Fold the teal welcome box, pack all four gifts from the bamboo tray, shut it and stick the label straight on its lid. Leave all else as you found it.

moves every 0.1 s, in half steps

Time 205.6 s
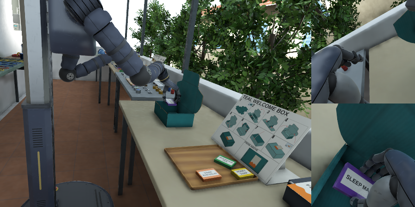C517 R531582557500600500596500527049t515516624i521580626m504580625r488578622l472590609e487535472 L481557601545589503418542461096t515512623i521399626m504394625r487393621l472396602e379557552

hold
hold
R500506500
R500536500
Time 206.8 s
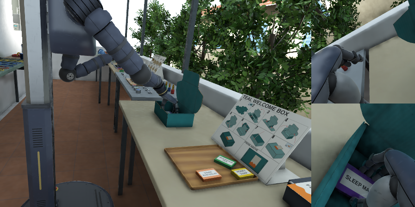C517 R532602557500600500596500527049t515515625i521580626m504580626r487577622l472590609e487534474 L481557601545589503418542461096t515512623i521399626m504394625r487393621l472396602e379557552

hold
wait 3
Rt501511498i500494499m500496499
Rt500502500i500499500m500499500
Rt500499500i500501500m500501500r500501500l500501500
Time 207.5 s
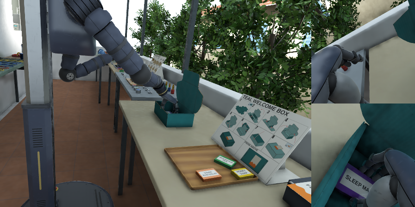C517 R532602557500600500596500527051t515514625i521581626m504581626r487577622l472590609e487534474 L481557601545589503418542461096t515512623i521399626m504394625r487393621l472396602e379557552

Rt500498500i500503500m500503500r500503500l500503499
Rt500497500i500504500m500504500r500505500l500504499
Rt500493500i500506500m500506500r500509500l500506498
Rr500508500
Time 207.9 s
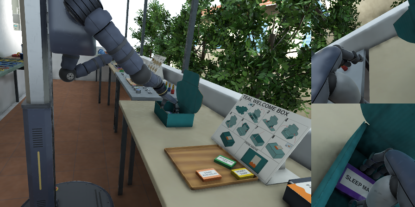C517 R532602557500600500596500527062t515509625i521586626m504586626r487585622l472595607e487534474 L481557601545589503418542461096t515512623i521399626m504394625r487393621l472396602e379557552

Rl500501500
R500484500l500497501
R500446500r501500500l500495502
R502414492l500496501
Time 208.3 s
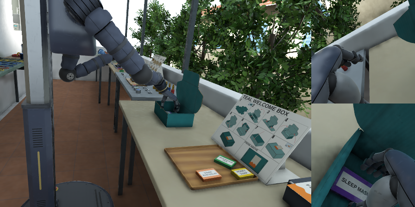C517 R532597558500600500596500527066t515506625i521588626m504588626r487588622l473591609e489533473 L481557601545589503418542461096t515512623i521399626m504394625r487393621l472396602e379557552

R507406468e536482451
R514418436e540486429
R523444401e533492398
R529468375e524496378
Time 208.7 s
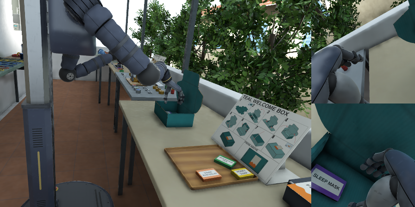C517 R535580542501600500596499527066t515506625i521588626m504588626r488588622l473586610e496531458 L481557601545589502418542461096t515512623i521399626m504394625r487393621l472396602e379557552

R530478365498504501500e515492374
R527482364500512500500e503490381
R526486365500524500500e493490393
R523492369499536503500e486492409
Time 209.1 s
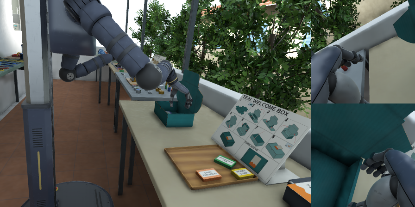C517 R541576513501600501599499515066t515506625i521588626m504588626r488588622l473586610e497529432 L481557601545589502418542461096t515512623i521399626m504394625r487393621l472396602e379557552

R522496374499546503500e484494424
R522498379498550501500e481494435
R521500381498550501500e480492442
R520502382498550501500e480490445
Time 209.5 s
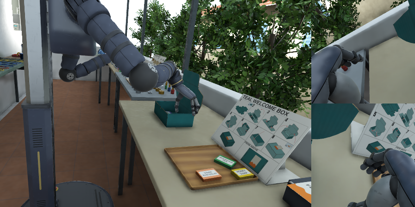C517 R545575487500600501598500479066t515506625i521588626m504588626r488588622l473586610e493527417 L481557601545589503418542461096t515512623i521399626m504394625r487393621l472396602e379557552

R519504381498552501500e481488447
R519504381499552498500
R520504382499550498500
R520506382498550501500
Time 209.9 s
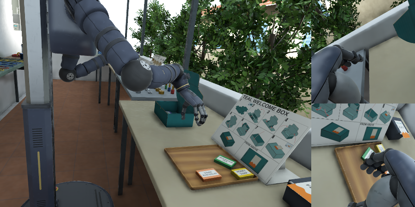C517 R549576465501600500585500448066t515506625i521588626m504588626r488588622l473586610e488525406 L481557601545589503418542461096t515512623i521399626m504394625r487393621l472396602e379557552

R520508382498550501500
R520508382498550501500e486480464
R520508382500550500500e488478468
R520508380500552500500e488482472
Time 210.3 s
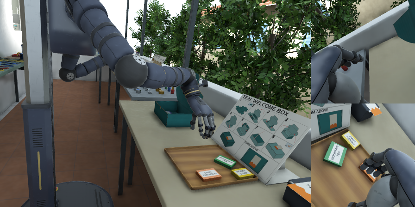C517 R553578436500600501556500417066t515506625i521588626m504588626r488588622l473586610e485521398 L481557601545589503418542461096t515512623i521399626m504394625r487393621l472396602e379557552

R519508381498552501500e491486477
R516506400498542501500
R508502447499522498500
hold
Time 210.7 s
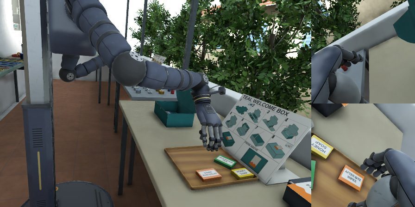C517 R556579419500600500535500406066t515506625i521588626m504588626r488588622l473586610e483519395 L481557601545589503418542461096t515512623i521399626m504394625r487393621l472396602e379557552

hold
R501500502498500501500
hold
hold
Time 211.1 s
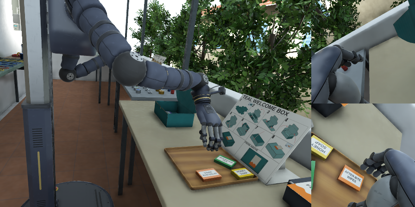C517 R556579419500600500534500406066t515506625i521588626m504588626r488588622l473586610e483519395 L481557601545589503418542461096t515512623i521399626m504394625r487393621l472396602e379557552

hold
hold
hold
hold
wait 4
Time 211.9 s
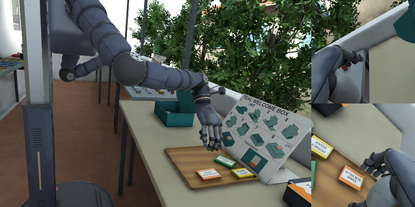C517 R556579419500600500535500406066t515506625i521588626m504588626r488588622l473586610e483519395 L481557601545589503418542461096t515512623i521399626m504394625r487393621l472396602e379557552

R498504497
R501524478
R506544459
R507556452
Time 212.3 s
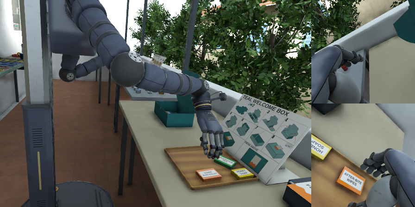C517 R557586414500600500535500406066t515506625i521588626m504588626r488588622l473586610e482520394 L481557601545589503418542461096t515512623i521399626m504394625r487393621l472396602e379557552

R504556456
R504554470
R502550483
R500546493
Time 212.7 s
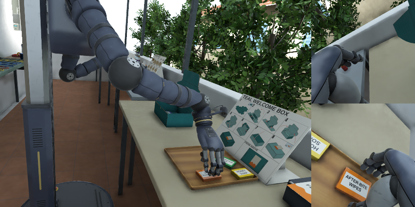C517 R558597408500600500535500406066t515506625i521588626m504588626r488588622l473586610e481523396 L481557601545589503418542461096t515512623i521399626m504394625r487393621l472396602e379557552

R501542495
R502528499
hold
hold
R498498501
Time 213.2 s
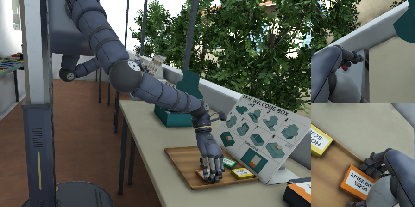C517 R558602408500600500535500406066t515506625i521588626m504588626r488588622l473586610e481525398 L481557601545589503418542461096t515512623i521399626m504394625r487393621l472396602e379557552

hold
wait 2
Rt500504500i500496500m500495500r500495500l499500499
Rl499500499
Rt500504500i500496500m500495500r500495500l499501499
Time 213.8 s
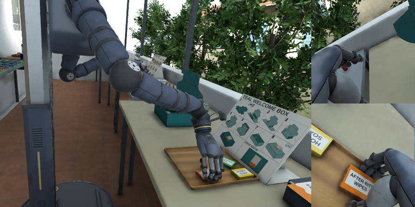C517 R558602408500600500535500406060t515509625i521585626m504584626r488584622l473583611e481525398 L481557601545589503418542461096t515512623i521399626m504394625r487393621l472396602e379557552

Rt500504500i500496500m500495500r500495500l499502498
Rt500504500i500496500m500495500r500495500
Rt500504500i500495500m500494500r500495500
Rt500504500i500495500m500494500r500495500l500497500
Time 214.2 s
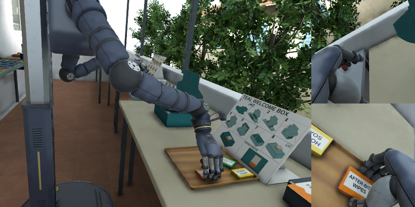C517 R558602408500600500535500406049t515514625i521579626m504577626r488577622l472585609e481525398 L481557601545589503418542461096t515512623i521399626m504394625r487393621l472396602e379557552

Rt500504500i500495500m500494500r500495500l500494500
Rt500499500i500494500m500500499r500495500
Rt500501499i500499499m500498499r500495500l500494500
Rt500509499i499497499m500497499r500499500l500492500
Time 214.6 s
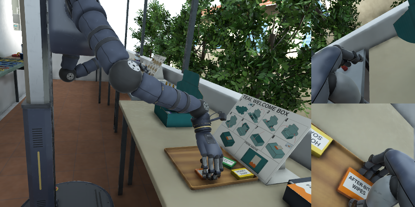C517 R558602408500600500535500406048t516512624i521575625m504575625r488572622l472577609e481525398 L481557601545589503418542461096t515512623i521399626m504394625r487393621l472396602e379557552

Rt500517498i499495499m500495499r500499500
Rt500520497i500492499m500495499r500498500
Ri500491499r500498499
R500482500i500490498m500493498r500497499l500499500
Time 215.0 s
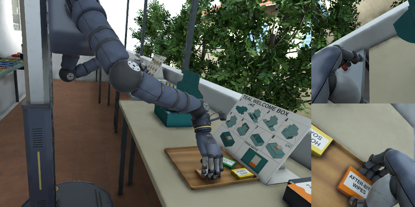C517 R558602408500600500535500406044t516515624i521575625m504575625r488573622l472571609e481525398 L481557601545589503418542461096t515512623i521399626m504394625r487393621l472396602e379557552

R500448500
R499418503500498500500r500499500e502460467
R498404513500494500500
R494414541500484500500
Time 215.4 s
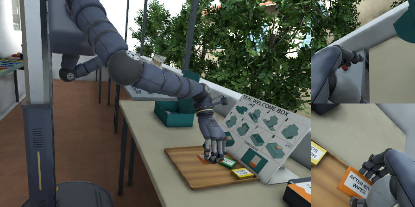C517 R558587409500600499536499407044t516515624i521575625m504575625r488572621l472571609e481518392 L481557601545589503418542461096t515512623i521399626m504394625r487393621l472396602e379557552

R487440581501470502500
R481468615501458502500
R478484630500452500500
R480490634500450500500e516516528
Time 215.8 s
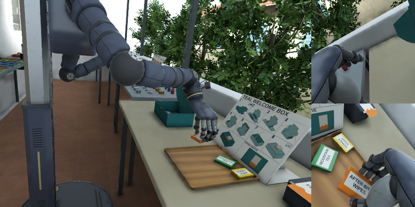C517 R553578434500600499564499424044t515515624i521575625m504575625r488572621l472571609e482519393 L481557601545589503418542461096t515512623i521399626m504394625r487393621l472396602e379557552

R479490632501448502500
R479492632501448502500
R478494633502450499500
R478494633502450499500
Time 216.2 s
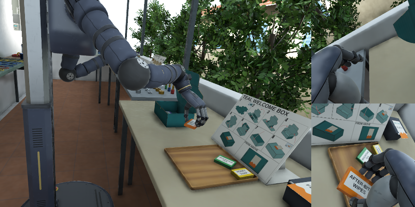C517 R549576463500600500588500453044t515515624i521575625m504575625r488572621l472571609e486524402 L481557601545589503418542461096t515512623i521399626m504394625r487393621l472396602e379557552

R478496633500450500500e527518554
R478498633500450500500e530514559
R479498632502450499500
R478500630503450501500
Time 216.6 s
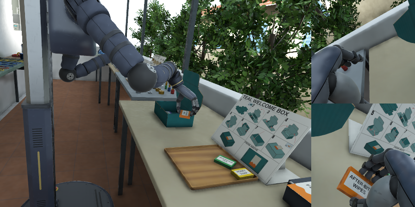C517 R545576488500600499599499484044t515515624i521575625m504575625r488572621l472571609e492528415 L481557601545589503418542461096t515512623i521399626m504394625r487393621l472396602e379557552

R477502631501450502500
R478504630500452500500e523506575
R480508629502458499500e521504580
R482516621502468499500e512508585 L500500500
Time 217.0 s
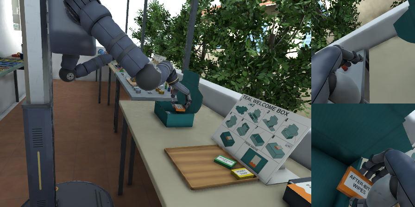C517 R540577519500600500598500522044t515515624i521575625m504575625r488572621l472571609e497529432 L481557601545589503418542461096t515512623i521399626m504394625r487393621l472396602e379557552

R485528613500482500500e501512594
R488528588
R494516545502498499500
hold
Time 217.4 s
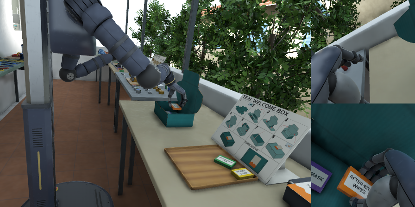C517 R538582534500600499596500528044t515515624i521575625m504575625r488572621l472571609e497531448 L481557602545589502418542461096t515512623i521399626m504394625r487393621l472396602e379557552

hold
hold
hold
hold
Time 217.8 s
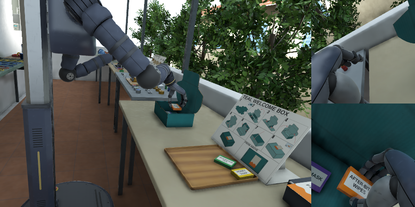C517 R538582534500600500596500528044t515515624i521575625m504575625r488572621l472571609e496532447 L481557601545589503418542461096t515512623i521399626m504394625r487393621l472396602e379557552

hold
hold
Rt499518497i500491499r500498500
hold
